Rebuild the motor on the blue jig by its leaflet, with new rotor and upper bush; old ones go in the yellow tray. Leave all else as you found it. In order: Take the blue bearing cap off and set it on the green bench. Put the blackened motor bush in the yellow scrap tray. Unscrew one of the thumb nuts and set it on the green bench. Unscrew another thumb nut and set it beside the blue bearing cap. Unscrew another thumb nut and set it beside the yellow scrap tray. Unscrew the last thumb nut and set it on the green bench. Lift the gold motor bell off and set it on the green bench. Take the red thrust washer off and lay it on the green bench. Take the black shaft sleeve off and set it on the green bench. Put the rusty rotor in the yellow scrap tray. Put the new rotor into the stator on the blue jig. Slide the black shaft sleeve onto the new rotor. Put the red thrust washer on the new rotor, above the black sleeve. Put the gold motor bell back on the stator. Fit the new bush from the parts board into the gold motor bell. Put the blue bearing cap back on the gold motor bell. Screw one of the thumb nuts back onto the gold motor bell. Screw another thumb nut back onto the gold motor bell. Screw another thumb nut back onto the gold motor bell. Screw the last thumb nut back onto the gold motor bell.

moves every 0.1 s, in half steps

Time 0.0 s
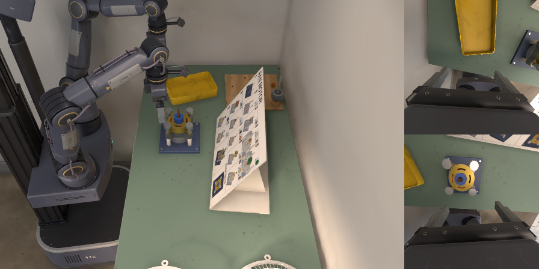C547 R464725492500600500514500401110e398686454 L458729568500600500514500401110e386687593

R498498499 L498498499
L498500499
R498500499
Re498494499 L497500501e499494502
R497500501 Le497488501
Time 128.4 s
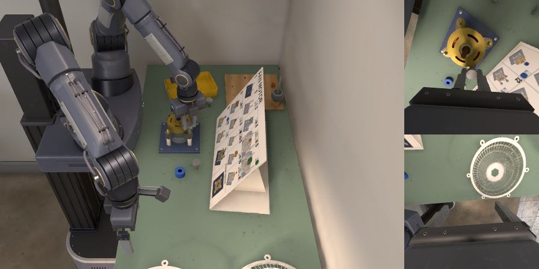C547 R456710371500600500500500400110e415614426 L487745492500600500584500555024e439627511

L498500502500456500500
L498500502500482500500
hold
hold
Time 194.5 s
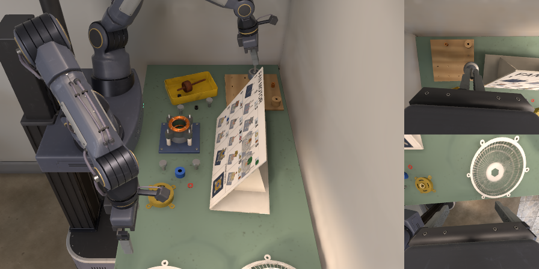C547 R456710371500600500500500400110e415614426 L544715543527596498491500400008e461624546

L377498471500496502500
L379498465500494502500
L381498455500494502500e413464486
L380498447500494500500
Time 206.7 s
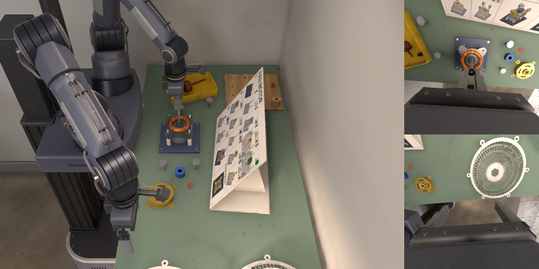C547 R456710371500600500500500400110e415614426 L477731501500600500499500400014e430615528

L499516504
L498510502
hold
hold
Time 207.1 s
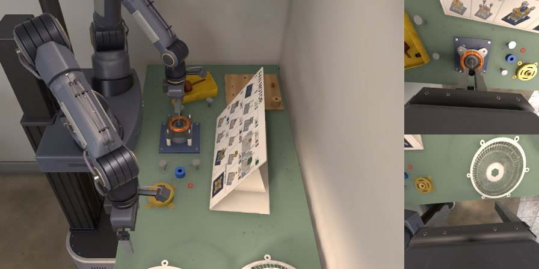C547 R456710371500600500500500400110e415614426 L477733501500600500499500400014e432616527

hold
L498512502
L498528502
L500544502
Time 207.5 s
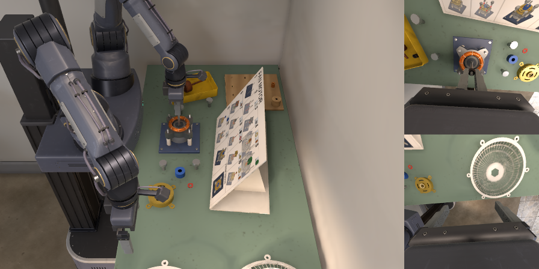C547 R456710371500600500500500400110e415614426 L477737501500600500499500400014e433617525

L500554502
L498554502
L497546504
L497532504
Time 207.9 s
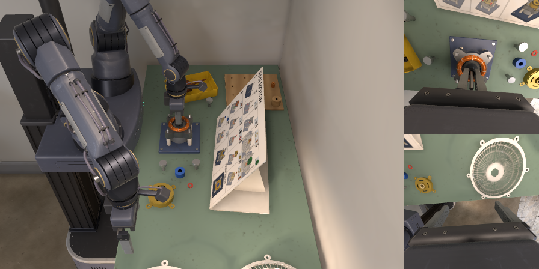C547 R456710371500600500500500400110e415614426 L477749501500600500499500400014e440622519

L498520502
L500508502
hold
hold
L498500502500500500510
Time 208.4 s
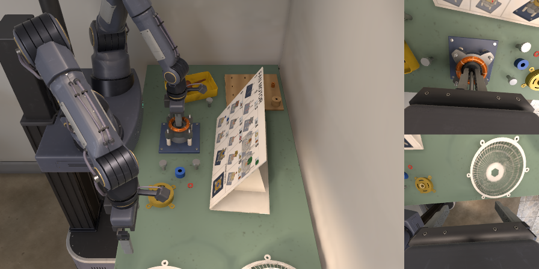C547 R456710371500600500500500400110e415614426 L477750501500600500499500400014e442623518

L498500502500500500509
hold
hold
hold
hold
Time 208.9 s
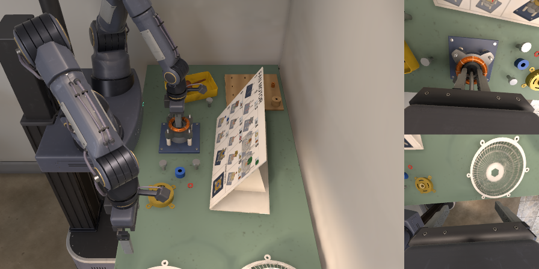C547 R456710371500600500500500400110e415614426 L477750501500600500499500400023e442624518

L500486502
L500468502
L498442502
L498422502e444468533
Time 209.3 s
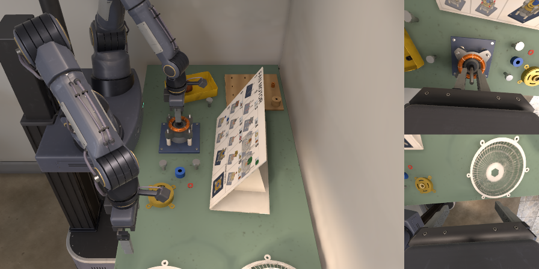C547 R456710371500600500500500400110e415614426 L477741501500600500499500400023e438620522

L498418502e446470536
L498430502
L500450502
L500470502
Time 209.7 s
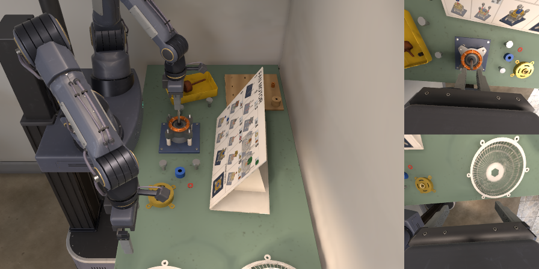C547 R456710371500600500500500400110e415614426 L477728501500600500499500400023e429615529

L498486502
hold
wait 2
L500500500
L504500493502502498500
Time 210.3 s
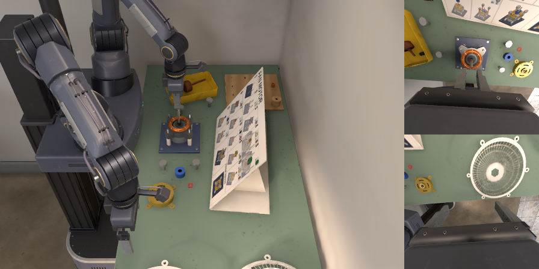C547 R456710371500600500500500400110e415614426 L477727501500600500499500400023e428614530

L511504476505504497500e514510480
L517508457507506497500e530516474
L523514437509508498500e542524466
L523520419509508498500e552534458
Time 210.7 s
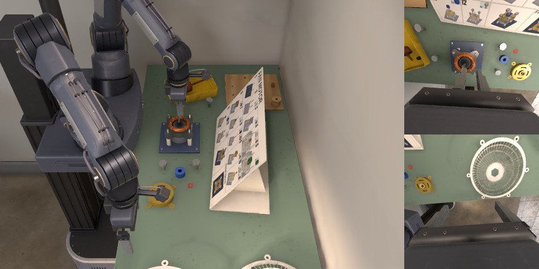C547 R456710371500600500500500400110e415614426 L481729492501600505495505400023e434618524

L522524404506508499500e558542455
L518528393e564548456
L514530391e567552461
L510528392494498499500e568556469
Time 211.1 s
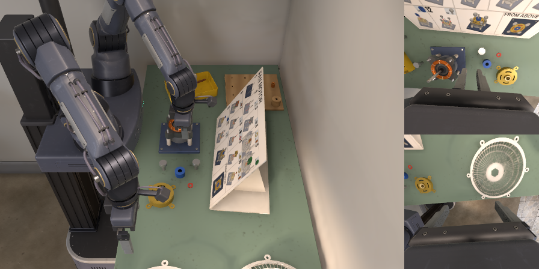C547 R456710371500600500500500400110e415614426 L485735469502600509491509401023e447628514

L508522402490494500500e562556476
L507516416489492502500e555552483
L506510434489492502500e543542489
L506506452491492502500e532534492
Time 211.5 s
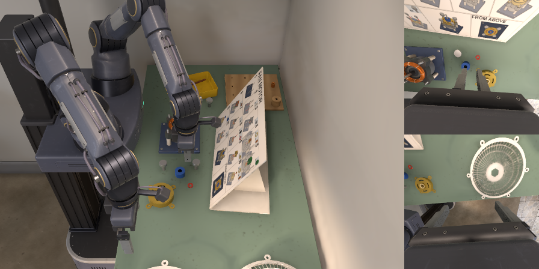C547 R456710371500600500500500400110e415614426 L487739451500600503497503400023e459639510

L503502474494494501500e521522496
L500500490
hold
hold
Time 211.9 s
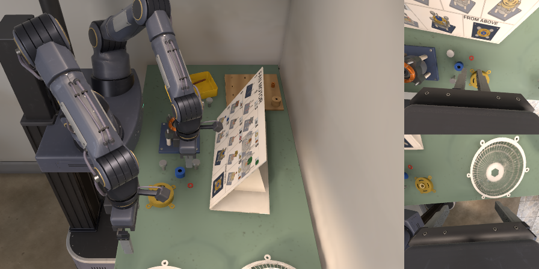C547 R456710371500600500500500400110e415614426 L488740447500600500499500400023e462642510

hold
L499512504500500500507
L497530504
L497556504
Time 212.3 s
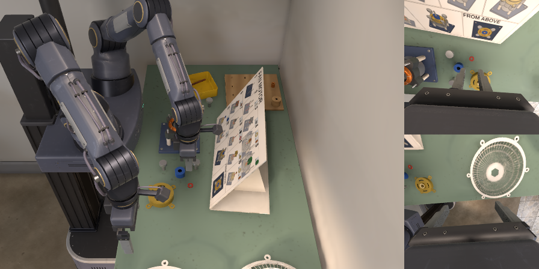C547 R456710371500600500500500400110e415614426 L488744447500600500499500400030e462643509

L498574502
L497580504
L498566502
L500544502
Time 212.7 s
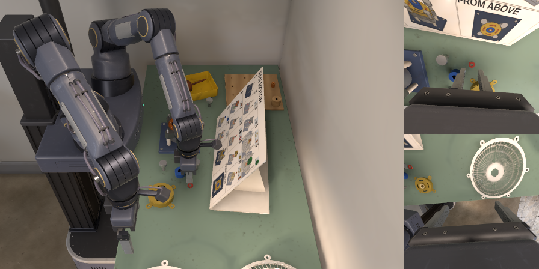C547 R456710371500600500500500400110e415614426 L488760447500600500499500400030e465651504

L499526504
L499512504
hold
hold
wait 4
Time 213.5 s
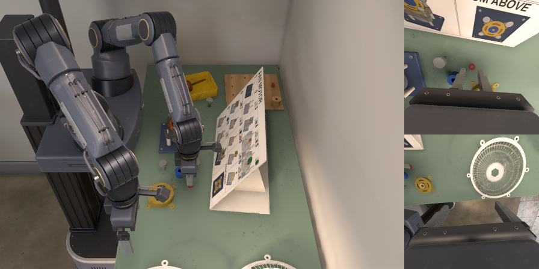C547 R456710371500600500500500400110e415614426 L488763447500600500499500400030e465653503

L498508500
L498520500
L498530500
L498534502
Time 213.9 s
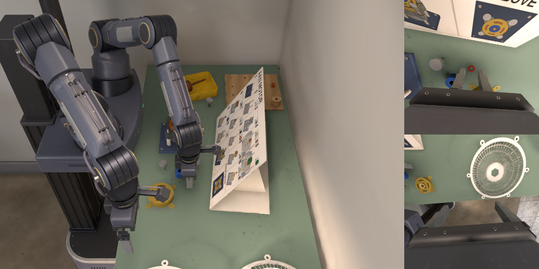C547 R456710371500600500500500400110e415614426 L488767447500600500499500400030e466656501

L498526502
L500516502
hold
L500502502
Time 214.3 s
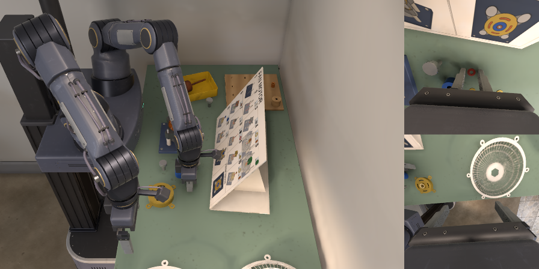C547 R456710371500600500500500400110e415614426 L488771447500600500499500400030e466659500

hold
hold
L500502502500500500470
hold
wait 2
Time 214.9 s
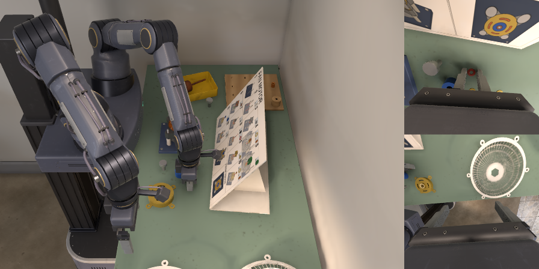C547 R456710371500600500500500400110e415614426 L488771447500600500499500400019e466659500

hold
hold
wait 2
L497486504
L496464507
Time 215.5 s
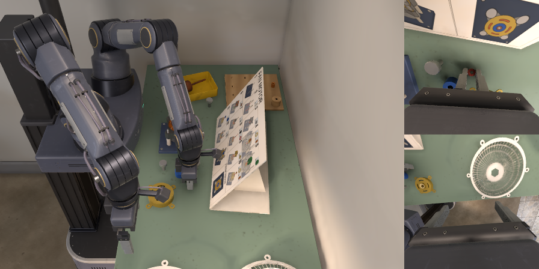C547 R456710371500600500500500400110e415614426 L488769447500600500499500400019e466658501

L493434523
L488414547
L483412574
L480420598e487412583
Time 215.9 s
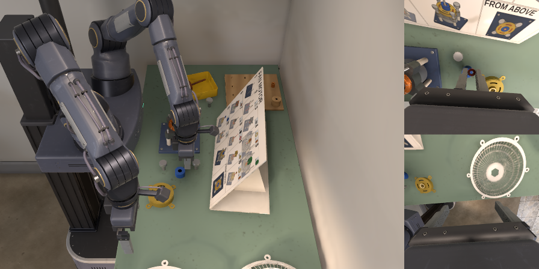C547 R456710371500600500500500400110e415614426 L486752459500600500499500400019e463643510

L478426608e483418592
L477426610e476424597
L475428609
L476428607
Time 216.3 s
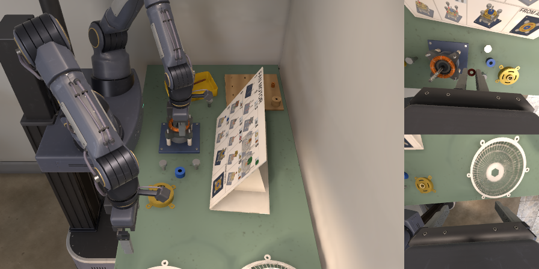C547 R456710371500600500500500400110e415614426 L481737482500600499499499400019e458626532

L479436600
L481444590
L483466570
L488490551
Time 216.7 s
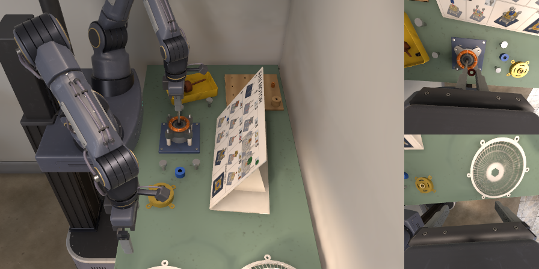C547 R456710371500600500500500400110e415614426 L477727499500600500499500400019e449617550

L494510529
L497518514
L497514505
hold
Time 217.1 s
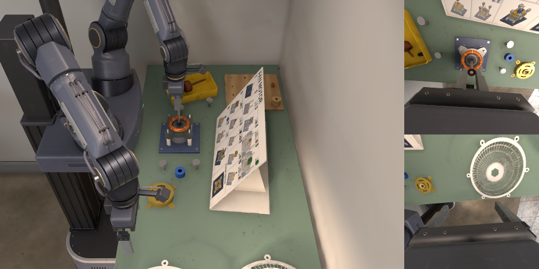C547 R456710371500600500500500400110e415614426 L477730501500600500499500400019e450617551

L498500502
hold
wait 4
L500508502
L500518502
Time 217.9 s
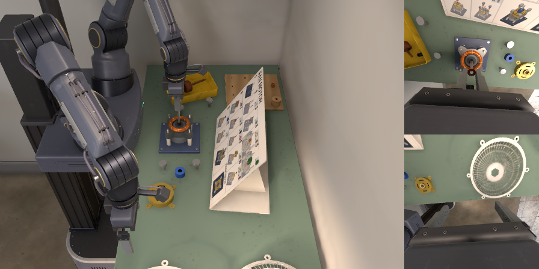C547 R456710371500600500500500400110e415614426 L477731501500600500499500400019e450617550

L499520504
L499516504
L500510502
hold
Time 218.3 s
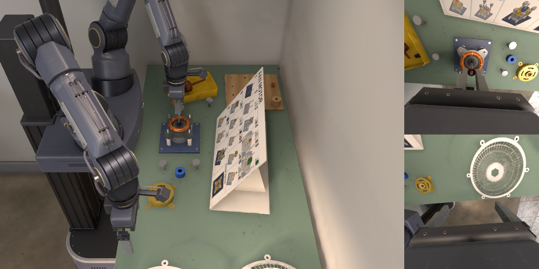C547 R456710371500600500500500400110e415614426 L477735501500600500499500400019e452618548

hold
hold
L497510504
L497522504
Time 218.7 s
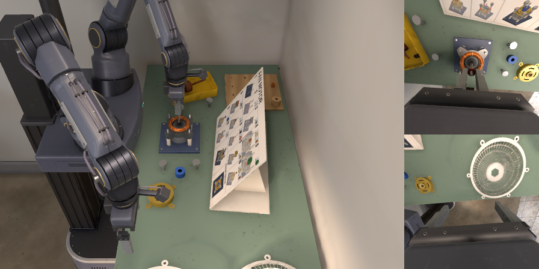C547 R456710371500600500500500400110e415614426 L477736501500600500499500400019e452619548

L498538502
L498546502
L498546502
L498536502
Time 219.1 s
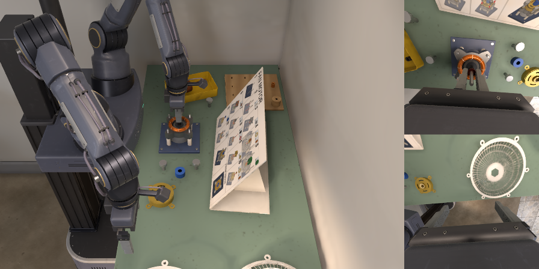C547 R456710371500600500500500400110e415614426 L477746501500600500499500400019e457622542

L498526502
L498516502
hold
hold
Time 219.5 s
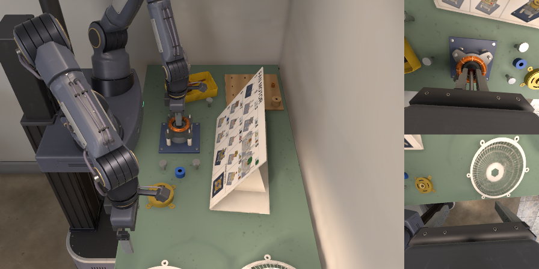C547 R456710371500600500500500400110e415614426 L477748501500600500499500400019e459624539

hold
L500500502500500500511
hold
hold
hold
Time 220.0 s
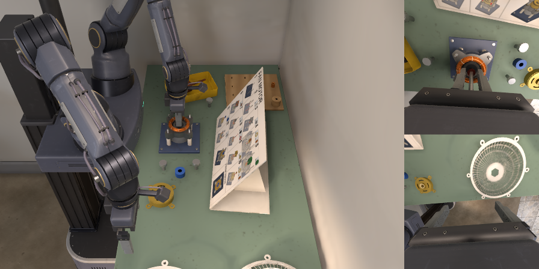C547 R456710371500600500500500400110e415614426 L477749501500600500499500400030e459624539

L497500504
hold
hold
hold
L498482502
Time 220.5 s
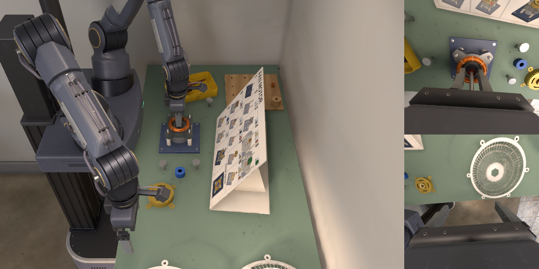C547 R456710371500600500500500400110e415614426 L477748501500600500499500400030e459624539

L498462502
L498430502
L498408500498500500540
L496410489500500500540
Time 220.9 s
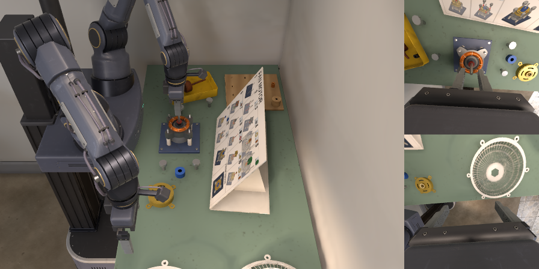C547 R456710371500600500500500400110e415614426 L477733501500600499499499400030e452618548

L493432474500500500540
L487468444500500500540
L480502418500500500540
L478528399500500500540
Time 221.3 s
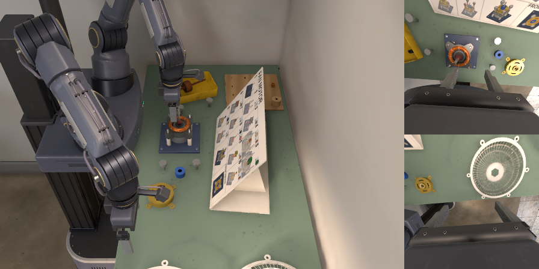C547 R456710371500600500500500400110e415614426 L474728487500600500499500400069e449618544

L476540389500498500539e524536403
L474544386
L473544384
L473544382
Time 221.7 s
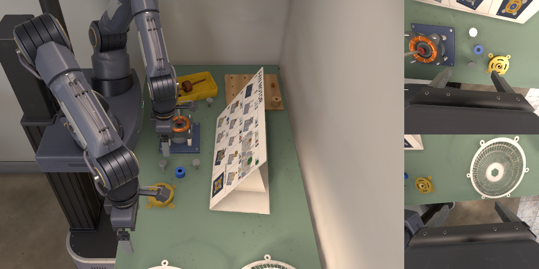C547 R456710371500600500500500400110e415614426 L469738462500600501500501400101e453627522

L475544385
L474552388
L477558403
L486566432
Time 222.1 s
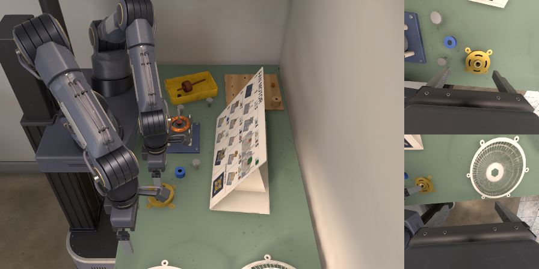C547 R456710371500600500500500400110e415614426 L464750439500600501500501400102e451641501

L493568464
L497554487
L498534498
L500514500
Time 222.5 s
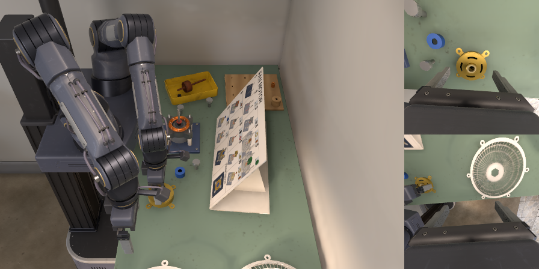C547 R456710371500600500500500400110e415614426 L464760436500600500500500400102e451650494

hold
hold
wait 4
L498508502
L498520502
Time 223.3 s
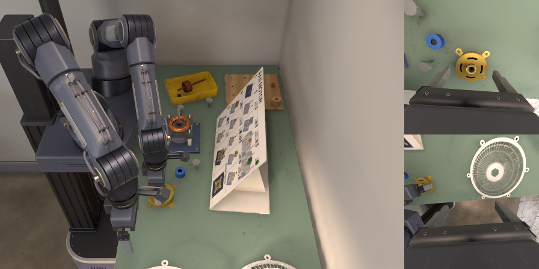C547 R456710371500600500500500400110e415614426 L464761435500600500500500400102e452651494

L498532502
L499536504
L499530504
L498518502
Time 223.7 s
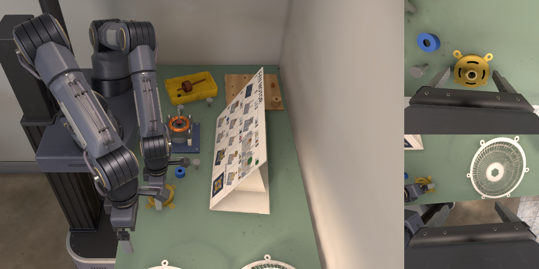C547 R456710371500600500500500400110e415614426 L464768436500600500500500400102e452655492

L498508502
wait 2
L498498502500500500460
L498498502500500500460
L498498502500500500460
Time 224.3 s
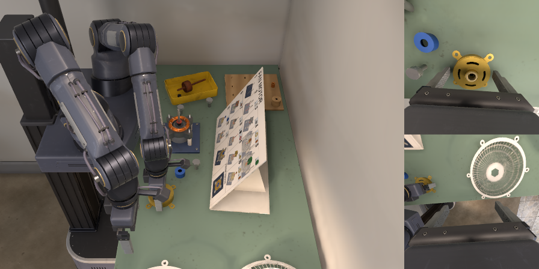C547 R456710371500600500500500400110e415614426 L464769436500600500500500400102e452656491

hold
L498500502500500500460
L498500502498500500490
L498500502498500500490
